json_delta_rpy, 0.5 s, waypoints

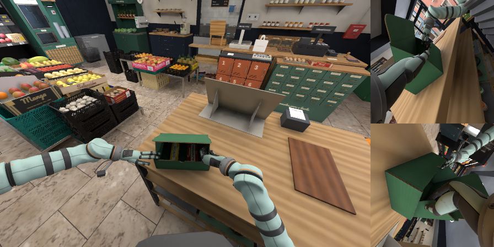R 439 -125 965, 92 -10 -38, 11 99 0, 0, tips 13 33 103, 18 42 104, 4 43 103. L 431 161 894, 4 -39 -92, -9 92 -39, 25, tips 47 -87 63, 22 -121 81, 3 -129 85. Base. Camera 123 -5 1417, 74 -5 -67, -6 -100 1

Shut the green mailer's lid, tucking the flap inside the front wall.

{"right": {"position": {"x": 0.5, "y": 0.3, "z": -1.0}, "rotation": {"roll": 0.0, "pitch": 0.2, "yaw": 0.0}, "thumb": {"thumb_x": 0.0, "thumb_y": -1.1, "thumb_z": 0.0}, "index": {"index_x": 0.3, "index_y": 1.0, "index_z": 0.0}, "middle": {"middle_x": -0.1, "middle_y": 1.0, "middle_z": 0.1}}, "left": {"position": {"x": 0.7, "y": 0.6, "z": -6.0}, "rotation": {"roll": 0.0, "pitch": -0.1, "yaw": 0.1}, "thumb": {"thumb_x": -0.4, "thumb_y": -0.2, "thumb_z": 0.6}, "index": {"index_x": -0.2, "index_y": 0.0, "index_z": 0.2}, "middle": {"middle_x": -0.1, "middle_y": -0.1, "middle_z": -0.1}}, "base": {"forward": 0.0, "left": -0.1, "turn_left": 0.0}}
